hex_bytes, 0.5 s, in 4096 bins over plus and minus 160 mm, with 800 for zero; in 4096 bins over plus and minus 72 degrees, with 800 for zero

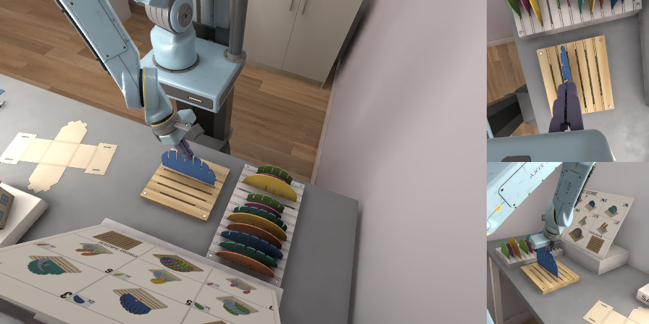R -85 537 377, 45 87 -22, -34 -7 -94, 1. Camera 1447, 9 82 56, 99 -11 0

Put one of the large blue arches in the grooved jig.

7BF7FA8B57F57FD7FFFE3
